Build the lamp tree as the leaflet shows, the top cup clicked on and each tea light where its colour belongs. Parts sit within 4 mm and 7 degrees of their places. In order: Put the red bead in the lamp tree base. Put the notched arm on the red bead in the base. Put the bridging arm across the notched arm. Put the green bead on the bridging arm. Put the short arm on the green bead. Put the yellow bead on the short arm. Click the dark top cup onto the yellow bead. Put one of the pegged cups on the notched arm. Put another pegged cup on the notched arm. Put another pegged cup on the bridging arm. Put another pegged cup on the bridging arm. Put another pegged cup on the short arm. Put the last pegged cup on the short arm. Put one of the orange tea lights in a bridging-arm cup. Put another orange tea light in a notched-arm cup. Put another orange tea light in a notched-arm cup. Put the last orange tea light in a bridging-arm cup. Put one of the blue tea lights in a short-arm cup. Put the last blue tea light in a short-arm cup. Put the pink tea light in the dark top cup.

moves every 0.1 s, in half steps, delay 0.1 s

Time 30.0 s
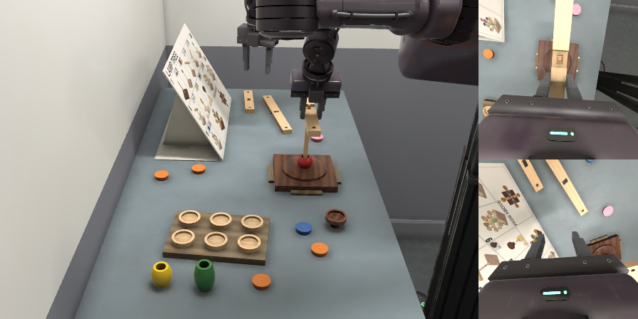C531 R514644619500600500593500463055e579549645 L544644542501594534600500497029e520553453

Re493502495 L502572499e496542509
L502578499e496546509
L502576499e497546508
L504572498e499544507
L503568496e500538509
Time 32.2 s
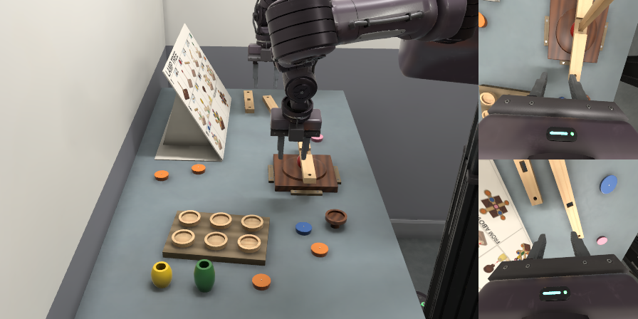C531 R523666637500598481600499494050e588558652 L530660521500598522600501497043e525557440

R527560551485472501500e478548484 L437470393482500500500e540484452
R523548540487478500500e474546480 L438474399482500500500e533498460
R518534526490484498500 L449480412484500499500
R511522517495490498500 L459482431487500500500
R506508508 L472490451489500501500
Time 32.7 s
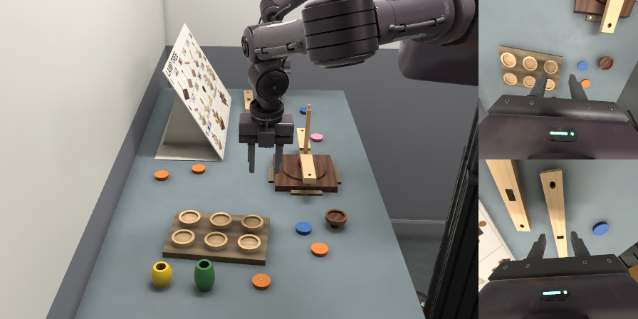C531 R530682650506594467598500518050e584570649 L513653494500600506600500497043e536554426

L483496468
L493498483
L499498494498500501500
hold
R502500499
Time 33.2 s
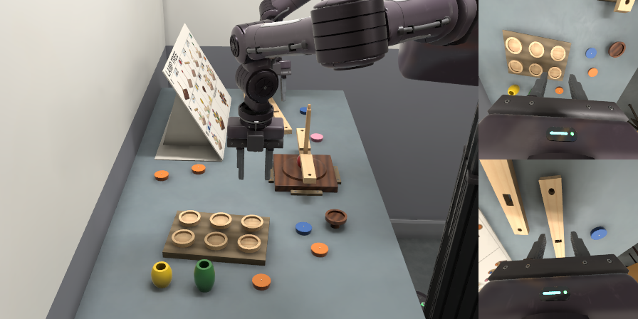C531 R530683651507594466598500520050e583571648 L509651486500600501600500497043e538553424

hold
L502500499
hold
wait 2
R503496496 L503500501
hold
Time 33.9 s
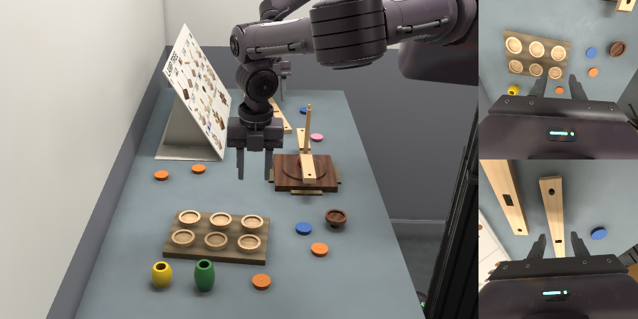C531 R530683651507594466598500520050e583571648 L509651486500600500600500497043e538553424

R502498499
hold
hold
R501514497
R499530498501498502500
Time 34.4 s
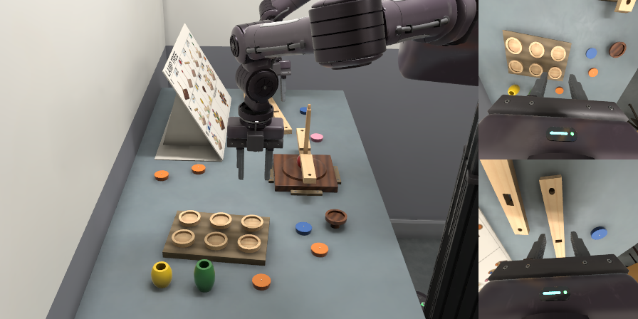C531 R530683651507594466598500519050e583571648 L509652486500600500600500497043e537553425

R501532497
R502522499500500500468
R502510499
hold
hold
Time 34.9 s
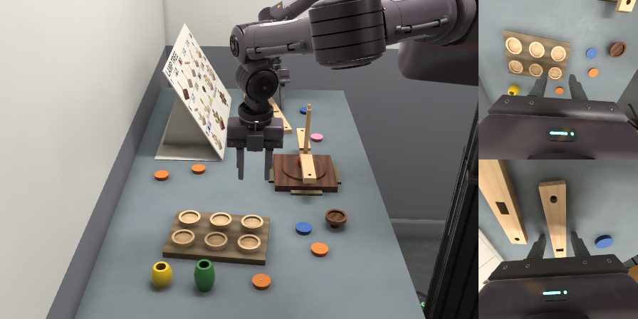C531 R530690651507594466598500520050e580576645 L509652486500600500600500497043e537553425

R504498498
hold
R504496498
R503478492500496500500
R505456479500492500500
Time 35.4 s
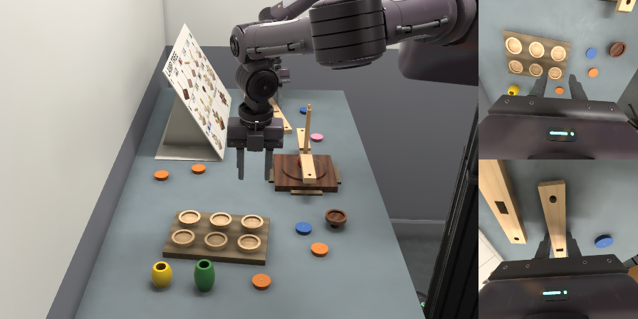C531 R530689650507594467598500520029e580576645 L509652486500600500600500497043e537553424

R509436448500480500500
R515426417500466500500
R517424399500458500500
R517426394500456500500
R516428392499456498500
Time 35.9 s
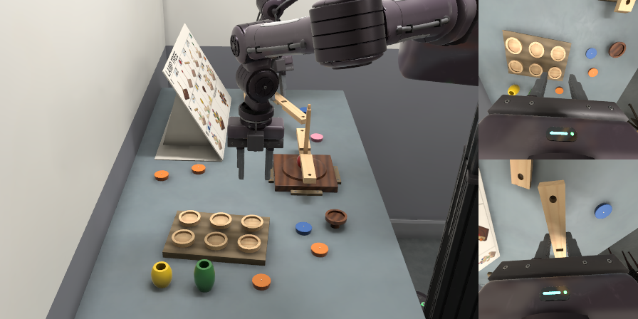C531 R532672632515594470589500546029e584564650 L509652486500600500600500497043e537553424

R516430392499454498500
R516434392497454499500e463458472
R518434391497454499500e457458466
R518432391500454500500
R516434392500454500500
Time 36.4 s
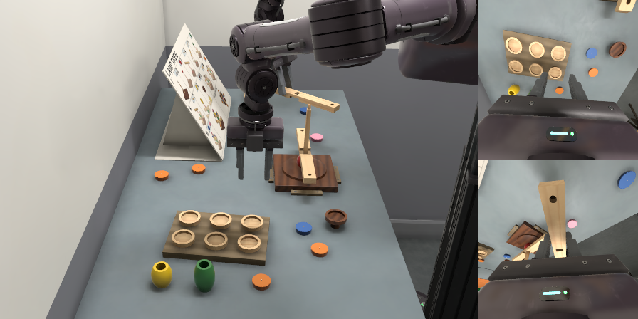C531 R536653602527594479560500580029e578552645 L509652486500600500600500497043e537553425

R517436394499456498500
R517436394499456498500e448452430
R515438400500456500500e451442420
R514444407500460500500e458450420
R512454419497466499500e469450424
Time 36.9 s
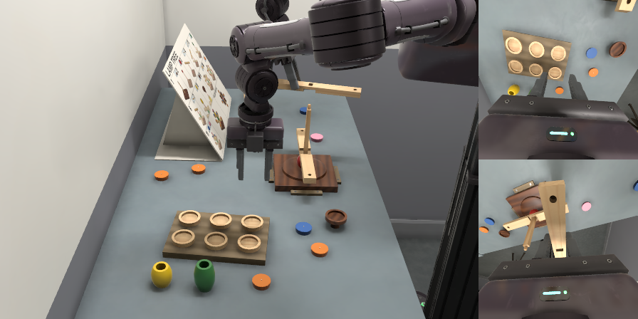C531 R539636573533594493522500598029e565540630 L509652486500600500600500497043e537553425

R510464438497472499500e478458432
R508480460500482500500
R506494477500490500500
R504500491
R502500499498498501500
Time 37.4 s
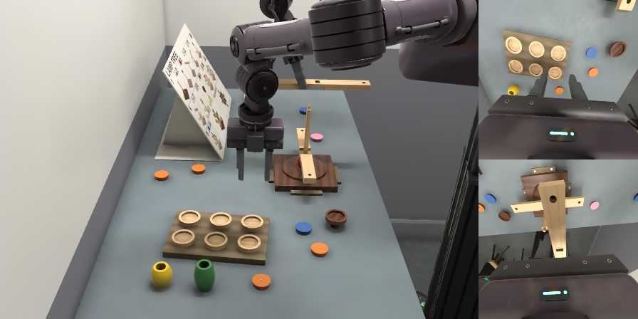C531 R541630560534594499503500600029e560531615 L509652486500600500600500497043e537553425

hold
R503498501500500500500
hold
hold
L503498501
